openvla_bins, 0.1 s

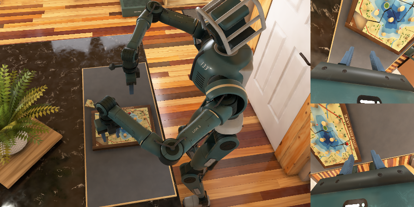R -121 -79 1517, -2 65 76, -16 -75 64, 51. L -192 144 1321, -2 66 75, 91 -29 28, 48. Base. Camera 1236, 2 -66 -75

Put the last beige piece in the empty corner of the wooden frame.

128 128 128 128 128 128 117 128 128 128 128 128 128 112 130 122 123
